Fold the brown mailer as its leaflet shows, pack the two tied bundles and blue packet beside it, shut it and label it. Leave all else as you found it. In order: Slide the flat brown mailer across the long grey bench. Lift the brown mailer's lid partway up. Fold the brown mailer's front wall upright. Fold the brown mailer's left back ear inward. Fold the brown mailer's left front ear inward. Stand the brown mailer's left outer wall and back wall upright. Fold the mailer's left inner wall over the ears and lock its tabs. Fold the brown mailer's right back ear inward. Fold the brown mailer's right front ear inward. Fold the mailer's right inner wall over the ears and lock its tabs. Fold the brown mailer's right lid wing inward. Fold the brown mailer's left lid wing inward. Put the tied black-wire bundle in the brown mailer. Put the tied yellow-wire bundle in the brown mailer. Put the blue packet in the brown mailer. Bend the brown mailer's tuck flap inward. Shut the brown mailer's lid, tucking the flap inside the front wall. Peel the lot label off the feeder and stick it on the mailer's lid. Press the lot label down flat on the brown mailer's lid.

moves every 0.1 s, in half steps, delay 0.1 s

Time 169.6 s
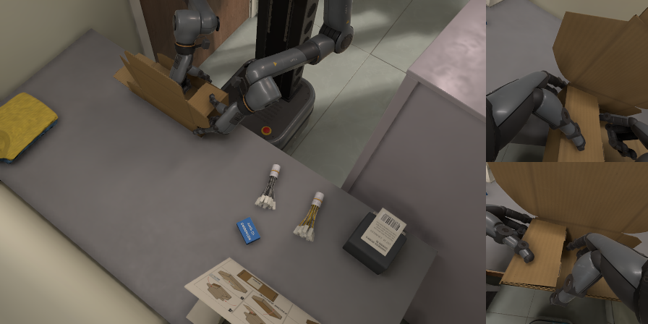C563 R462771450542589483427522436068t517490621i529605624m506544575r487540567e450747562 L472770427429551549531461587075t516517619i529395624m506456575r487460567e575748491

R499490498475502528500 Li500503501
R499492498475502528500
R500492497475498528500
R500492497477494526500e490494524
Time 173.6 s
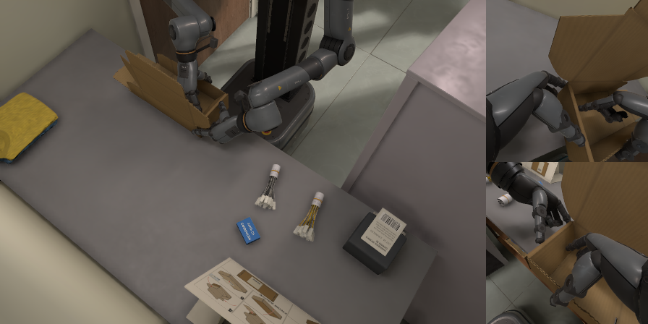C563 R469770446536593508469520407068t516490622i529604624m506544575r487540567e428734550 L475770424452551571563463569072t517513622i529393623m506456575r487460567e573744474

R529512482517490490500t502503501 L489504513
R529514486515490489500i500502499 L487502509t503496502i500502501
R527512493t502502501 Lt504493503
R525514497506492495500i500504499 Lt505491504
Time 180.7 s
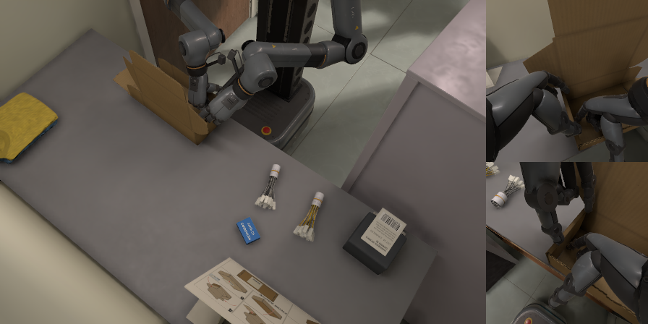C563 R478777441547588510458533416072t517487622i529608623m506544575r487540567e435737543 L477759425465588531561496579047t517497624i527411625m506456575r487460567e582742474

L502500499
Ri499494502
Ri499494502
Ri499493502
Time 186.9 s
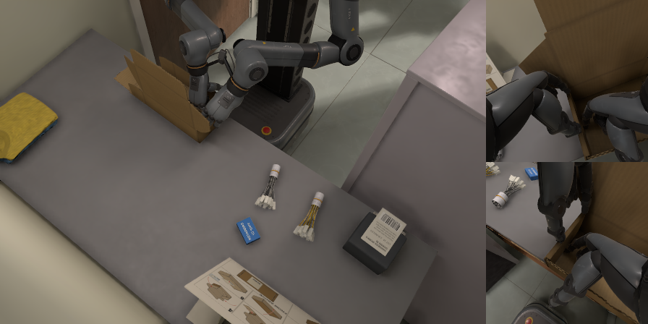C563 R479776441547587511458533416066t517488622i528597626m506544575r487540567e435737542 L477762422475595519555498583045t517496624i527411625m506456575r487460567e578743473

hold
R495518504 Lt503510500i501494500
R499516508 L499542516t503517498i501487499
R502516513 L504540519t504522496i502482498
R505516514 L506536523t503524494i501484496
R509516516 L509532523t503523494i502486495
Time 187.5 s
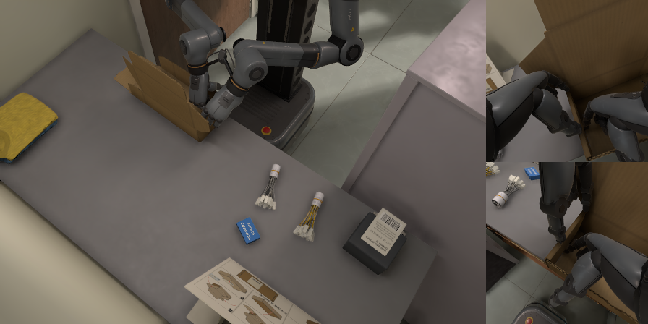C563 R479776442547587510457533416066t517488622i528596626m506544575r487540567e435737543 L477762423476595520556497583054t518499624i528402625m506456575r487460567e578743473

R510516517 L507524520t502513495
R506516515 L505514514t500504498
R503516510 L505500511500498497500t499499500i500499499
R503516508 L508490511500498497500t498496502i500501500
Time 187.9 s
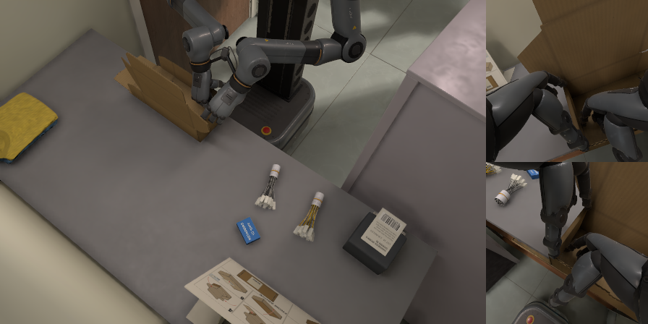C563 R481776444547588510457533416068t517488622i529601625m506544575r487540567e435738545 L478764426475595518555499584082t521521619i530389621m506456575r487460567e581744477

Ri499493501 L508482511500498497500t498494503i500502501
R500512507i499492501 L512476506501498502500t498494503i500501501
R494502505 L520478490508500511500t498496501i500501500
R486488505i499494501 L524482482515500517500i500502501
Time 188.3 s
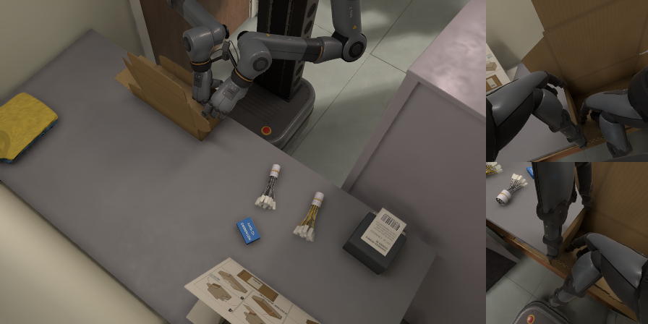C563 R481776445547587510457533416067t517488622i528598625m506544575r487540567e436738545 L480760428475595518553498585075t519515621i529392623m506456575r487460567e582744478

R481472504i500500501 L515490487511500512500t499499500
R479460505i501509499
R480444507i501511498
R483432510502504496500e479486495 L498502501500502500500
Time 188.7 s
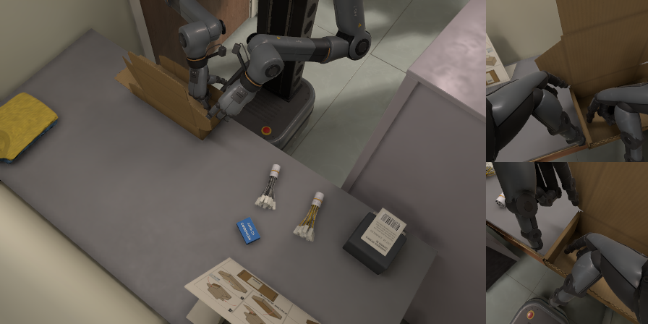C563 R478771446547587513457535417066t517488622i528597626m506544575r487540567e433737545 L483758426467591524553497584071t517513622i529394623m506456575r487460567e585743479

R491430511508510487500i501504498 L501500502500506500500
R498430514514518478500 L504500499500510500500
R501428512516520474500 L504498499500510500500
R499428513517520473500 L503500500500510500500
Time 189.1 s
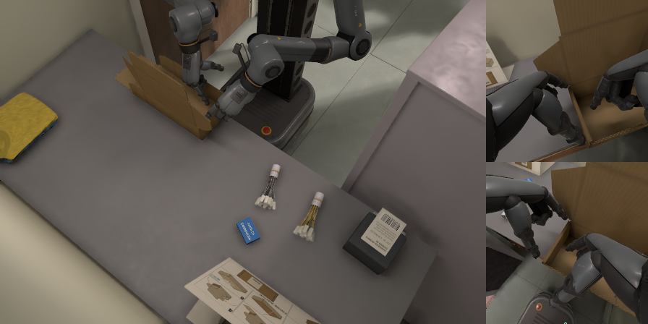C563 R476754449558580513454545423069t517488622i529602625m506544575r487540567e432735543 L484758426469591526558496582071t517513622i529394624m506456575r487460567e586742478

R499430513517520473500 L501498502500512500500
R496434515516520474500 L501500502498512501500
R482446520510514476500e492496506 L500500503497514500500
R463462527504504478500e469488529 L495500506496520498500
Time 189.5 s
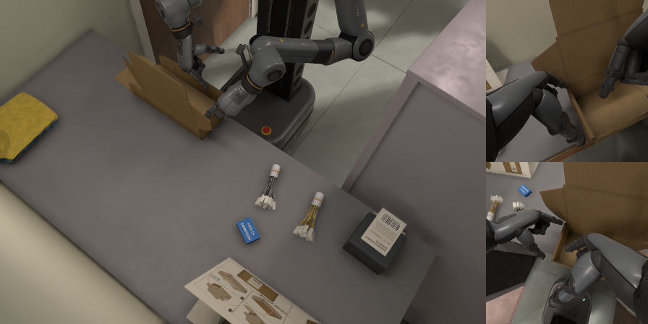C563 R476738452574566512455562436068t517488622i529601625m506544575r487540567e433735542 L484758426471591528564497576071t517513622i529394624m506456575r487460567e588741476

R434484538494492482500e465492555 L490496510494528495500
R412502546486482483500 L487498509491532494500
R406508548483478483500 L485498511488534494500
R406508548484478485500 L484498512488534494500
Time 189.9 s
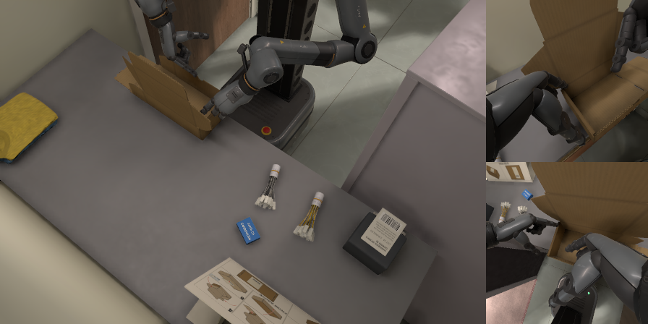C563 R461735461582556514469563429068t517488622i529601625m506544575r487540567e427735556 L482757428480594528579499561071t517513622i529394624m506456575r487460567e587738469

R406510548482480486500 L482498513490534493500
R407516545482480488500 L482500513491534494500
R413528540480484497500 L481502514489530495500
R421542537479490508500e505502538 L478502514488526497500
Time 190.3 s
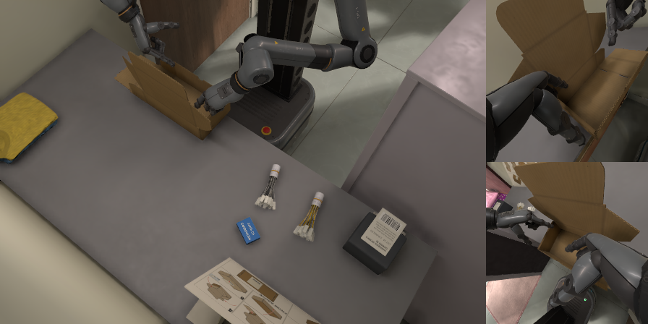C563 R442737471584551519485555418068t517488622i529601625m506544575r487540567e425734566 L479757431491597524592499540071t517513622i529394624m506456575r487460567e585735461

R429556534478496518500 L477502516486522498500
R433566531476498525500 L477504516486520498500
R435570530474500526500 L475504516486520498500
R435572530474500526500 L475506516487520499500
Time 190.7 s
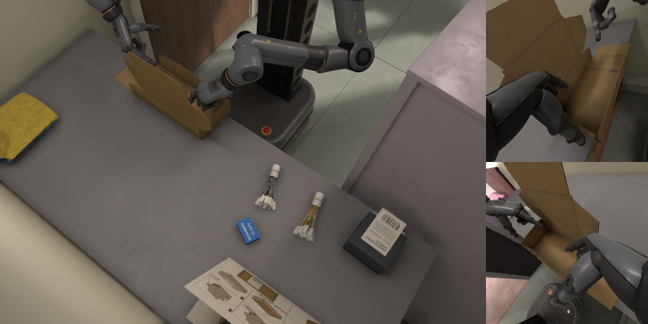C563 R428748477577562513483540410068t517488622i529601625m506544575r487540567e427735573 L475758434496599516597500526071t517513622i529394624m506456575r487460567e582734459

R435572530475500528500 L475506516486520501500
R435570530474500529500 L475506516486520501500
R435572530473502527500 L475506516486520498500
R444564525478502524500 L476506515489518498500
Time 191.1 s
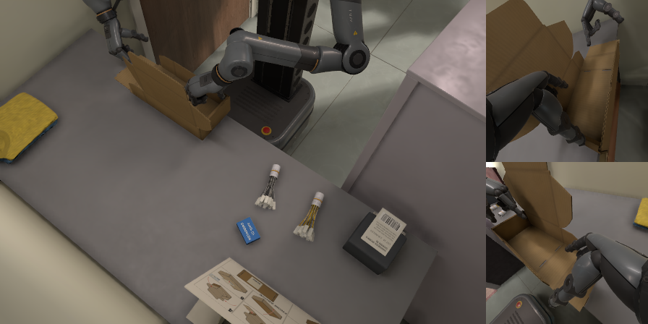C563 R413764482564577499477518404068t517488622i529601625m506544575r487540567e432736583 L469759437498600506599501511071t517513622i529394624m506456575r487460567e578733456

R469538515488500514500 L487504509493510500500
R491510504
L503500500500500500500
hold
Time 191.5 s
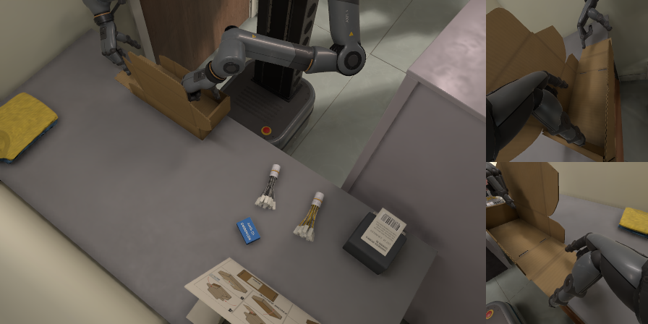C563 R405773485555583489475504403068t517488622i529601625m506544575r487540567e436737586 L466760438499600500600501502071t517513622i529394624m506456575r487460567e576733454

hold
hold
hold
R504498502
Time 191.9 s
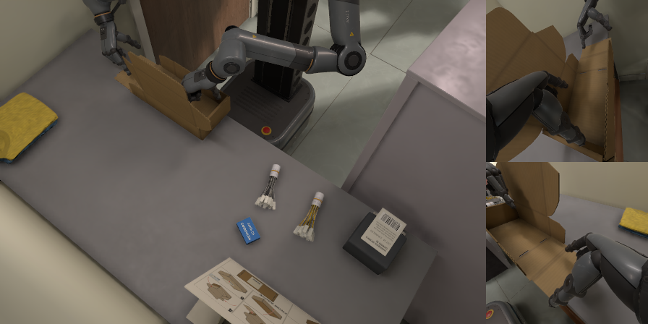C563 R405773485555583490475505403068t517488622i529601625m506544575r487540567e436737586 L466760438499600500600501503071t517513622i529394624m506456575r487460567e576733454

L500498500
hold
hold
hold
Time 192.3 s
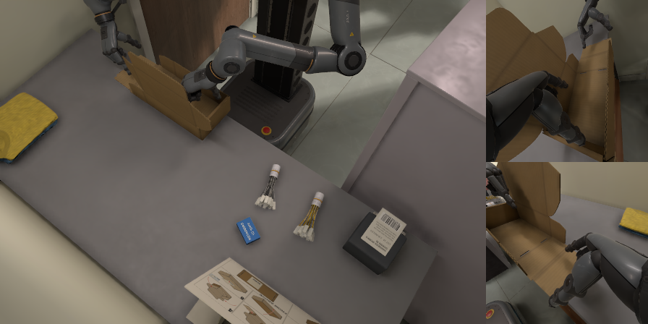C563 R405773485555583490475505403068t517488622i529601625m506544575r487540567e436737587 L466760438499600500600501503071t517513622i529394624m506456575r487460567e576733454

hold
L501500502
R492502489504500502500
R476506463513498508500
R464510447518496512500
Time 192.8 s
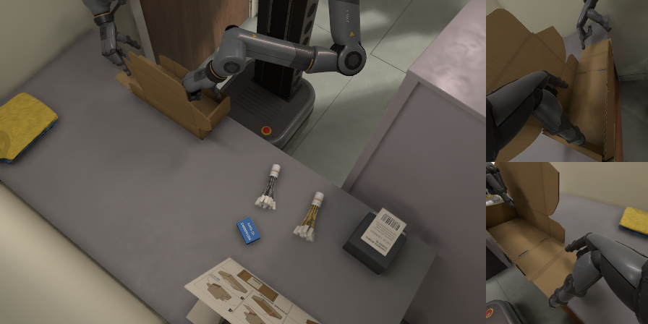C563 R403773482553584493475508403068t517488622i529601625m506544575r487540567e433736583 L466759439499600500600501503071t517513622i529394624m506456575r487460567e576733454

R465516449518496512500
R476524463514498509500
R488534484
R501532502
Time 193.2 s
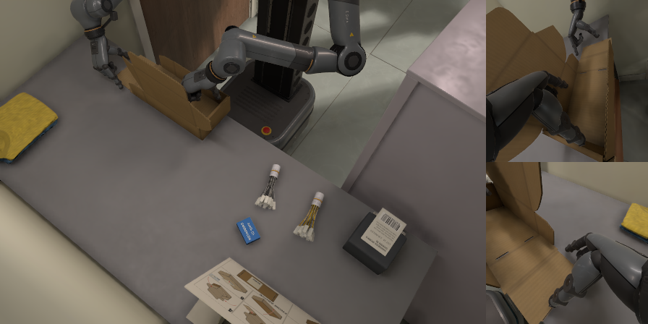C563 R398778474548587503476517404068t517488622i529602625m506544575r487540567e427734573 L466760438499600500600501503071t517513622i529394624m506456575r487460567e576733454

R509518513
R514510519
R518508522i500502499
R515496517
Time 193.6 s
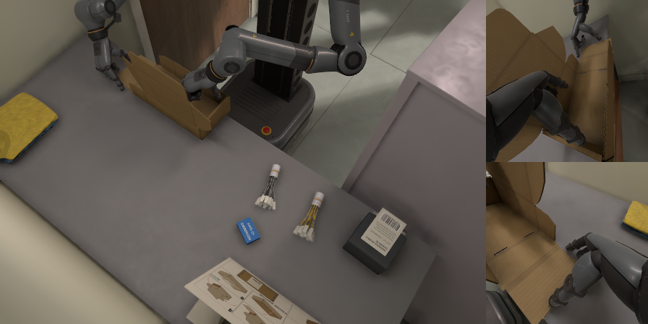C563 R399780477548588501476515404071t517488622i529606623m506544575r487540567e429735576 L466760439499600500600501503071t517513622i529394624m506456575r487460567e576733454

R506472508
R499460498
R496472495i500503499
Ri500503499
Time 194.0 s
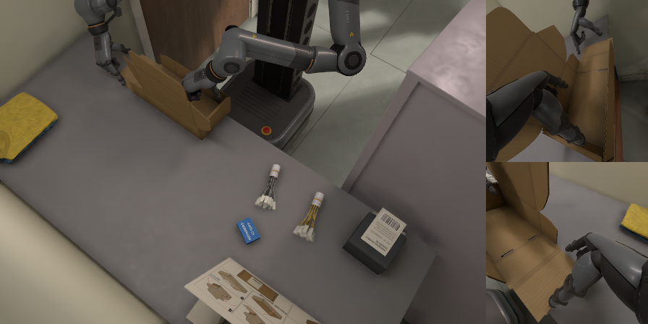C563 R400775478548588503476516404069t517488622i529602625m506544575r487540567e428734577 L466760439499600500600501503071t517513622i529394624m506456575r487460567e576733454

hold
hold
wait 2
R504498492492500496500 L497536500
R505496484484502492500 L496570501500498500500
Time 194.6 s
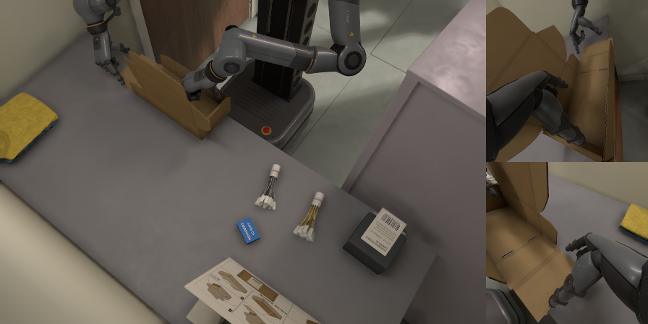C563 R400775478548588503476516404069t517488622i529603624m506544575r487540567e428734577 L466760439499600500600501503071t517513622i529394624m506456575r487460567e576733454

R506496478482504488500 L497586502
R506496481482504488500 L497582502500498500500
R503498488488502494500 L498564501
L498544501
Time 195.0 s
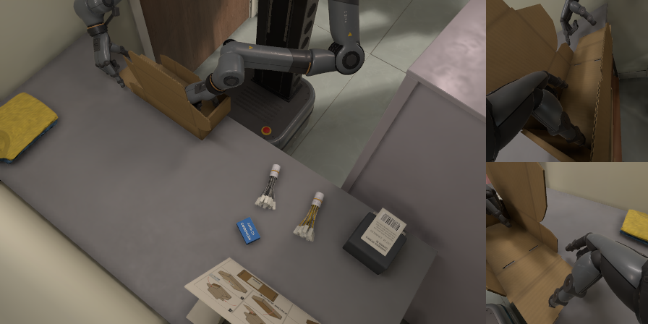C563 R401774473554584491475506403070t517488622i529604624m506544575r487540567e430736576 L465776439500600500600500504071t517513622i529394624m506456575r487460567e576736459

L500536500
R505500496 L500532500
R526500478500498500500 L503524500
R549504465500494500500 L504524499t500498501
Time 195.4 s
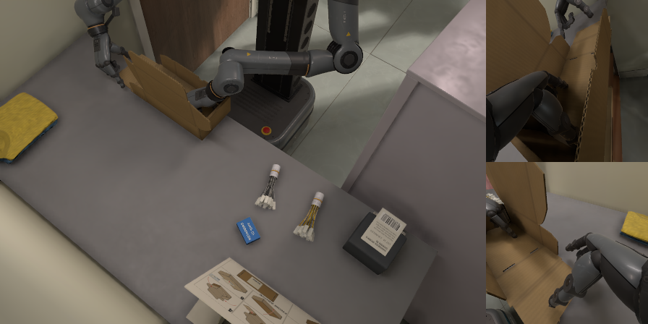C563 R402773473555583490475504403070t517488622i529604624m506544575r487540567e431737575 L465782439498600500600502504073t517515621i529395624m506456575r487460567e575737460

R560512491500486500500
R565516522500478500500 Lt500497501
R572514507500482497500e523514511 Lt500496501
R578510468e528520487
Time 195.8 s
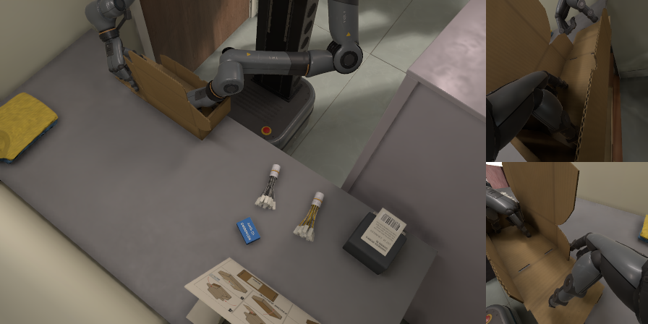C563 R414775472555583494484504401070t517488622i529604624m506544575r487540567e433738576 L465782439498600500600502504073t517515621i529395624m506456575r487460567e575737460

R580506447502510499500
R575500446500522500500i500503499 Lt501495502
R559496452500530500500
R535494463500530500500i501504498
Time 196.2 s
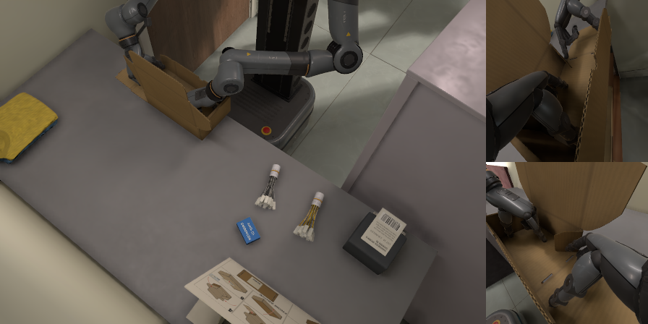C563 R430776464555583492479505402069t517488622i529603625m506544575r487540567e441743575 L465782439499600500600501504073t517515621i529395624m506456575r487460567e575737460

R492496496500506500500 Lt500495501
R451498531500482500500i501504498 Lt500495501
R431498548499478498500 Lt500495501
R430496550498486494500i501506498 Li500501500
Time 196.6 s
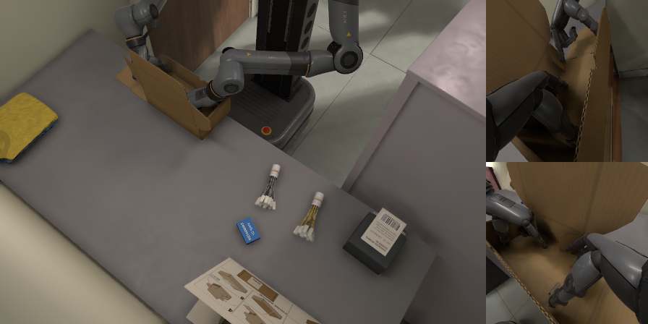C563 R430775464555583489474505404069t517488622i529603625m506544575r487540567e442743575 L465782439499600500600501504072t517514621i529394623m506456575r487460567e575737460

R441496548499504491500i501504498 Lt501494501
R452500547499522488500i500502499
R490506551499534491500i500499500
R527508552500536497500 Lt500494501i500502501
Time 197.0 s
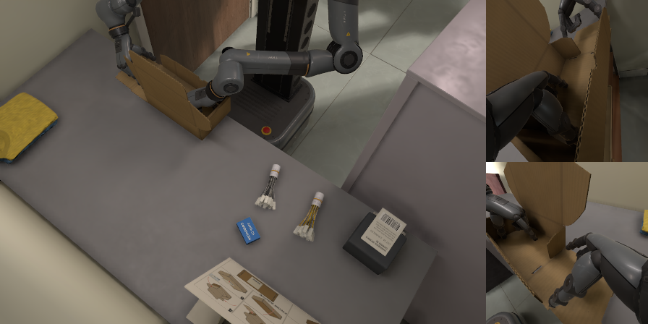C563 R418774476559579484469504405071t517488622i529606623m506544575r487540567e442741586 L465782439500600500600500504073t517514621i529393623m506456575r487460567e575737460

R547506520502536499500i500499501e587516546 Li500503501
R543504481500536500500
R514504461500536500500 Li500504501
R482504458500536500500
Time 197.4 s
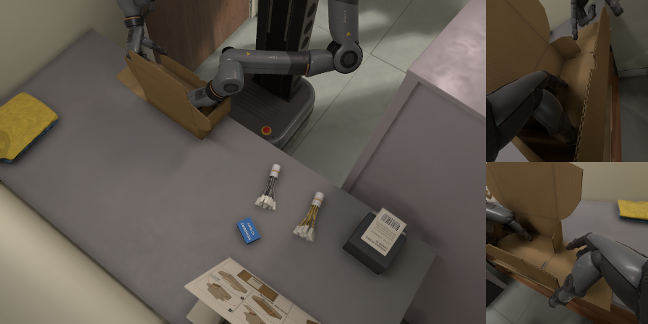C563 R426775478553579469445505417071t517488622i529606624m506544575r487540567e459744590 L465782439500600500600500504072t517514621i529393623m506456575r487460567e575737460

R470504462500536500500 Li499505501
R480504465500534500500 Li499506502
R496504471500534500500t500499500e546510474 Li499508502
R512502476501536502500e547506486 Li499510503
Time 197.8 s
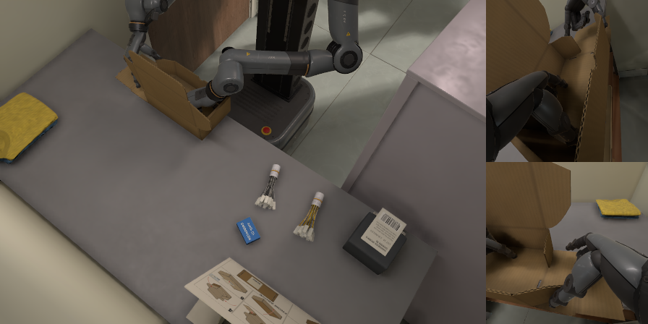C563 R421775471545578458427505432071t517487621i529605624m506544575r487540567e465747584 L465782439499600500600501504073t517514621i529393623m506456575r487460567e575737460

R525502480501536502500e555504490 Li499511503
R535502477500536500500t502501500e561502485 Li499513504
R547502476500536500500t503500500e570500481 Li499515504
R556500475500534500500e572496480 Li498515504
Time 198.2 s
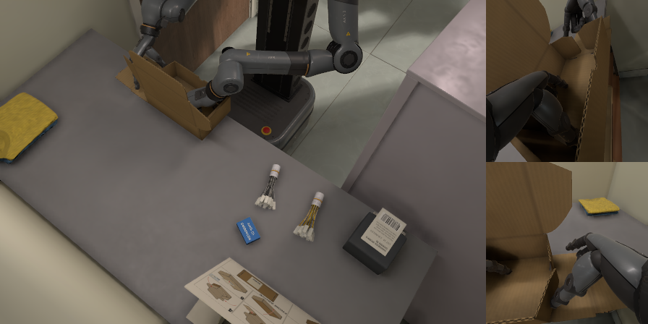C563 R424775468532579448412505453070t515488622i529605624m506544575r487540567e475748582 L465782439499600500600501504073t517515621i529395623m506456575r487460567e575737460

R558498481500526500500t504499499e556494492
R552498490500516500500e534492505
R532500497t502499499e514496509
Rt501498500
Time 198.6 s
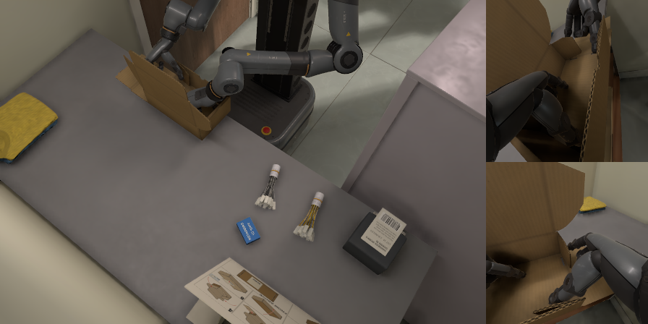C563 R435774464521579442404505471067t519491622i529605624m506544575r487540567e486747580 L464782439498600500600502504072t517515621i529396624m506456575r487460567e575737460

Rt500498500
hold
Rt499499500 Lt502494501
R484504505500494500500e471502514
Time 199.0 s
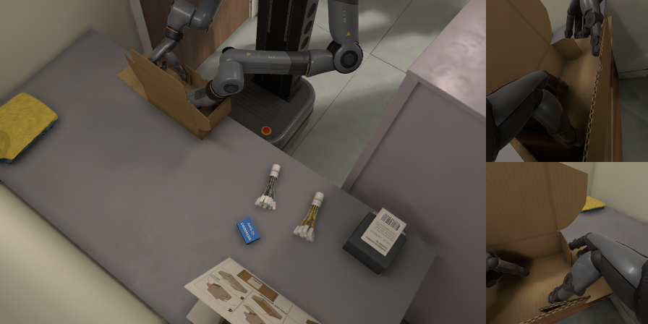C563 R437774464521579442404505472066t520492623i529606624m506544575r487540567e487747581 L464782439498600500600502503070t516514621i529398625m506456575r487460567e575737460

R444502518500484500500t498500499e405504539
R418496530500474500500e374494554
R427486535496470505500t498499500e393480560
R460474536491470511500t499496500
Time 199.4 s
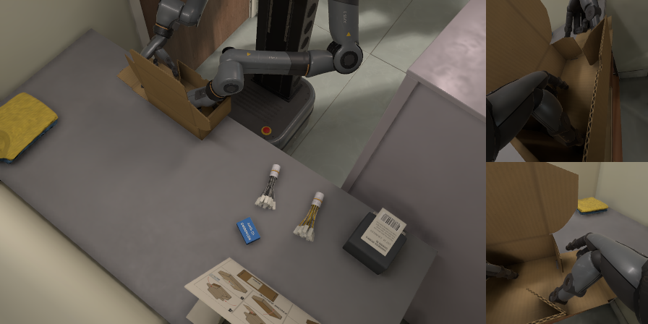C563 R428774468527579444408505462066t518492622i529605624m506544575r487540567e471747587 L464782439498600500600502503070t517514621i529398625m506456575r487460567e575737460

R496470540486474515500t499496500
R516470540483478517500 Li499512502
R520480538479482522500
R516490535478486524500
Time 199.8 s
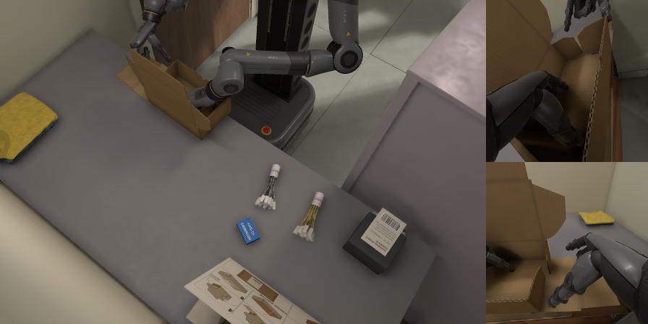C563 R425767477530576443417491445070t517488622i529605624m506544575r487540567e462740602 L464782439498600500600502503070t517513621i529398625m506456575r487460567e575737460

R513496532476488525500
R513498532476490525500
R513500535476490525500
R513500535476488525500
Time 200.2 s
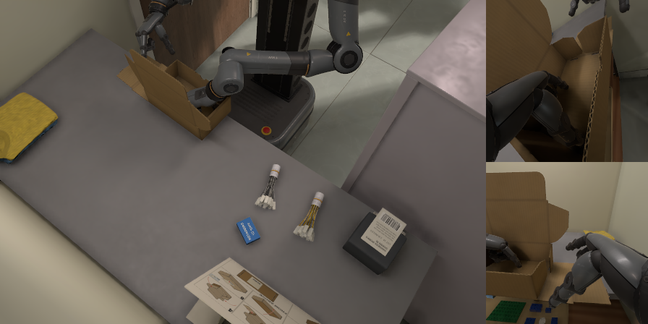C563 R428765484521570432427465441071t517487622i529605624m506544575r487540567e469733613 L464782439498600500600502503070t517514621i529398624m506456575r487460567e575737460

R512502533475488523500
R508502531475490523500
R503504528476490525500 Lt502495502
R495506521476490525500
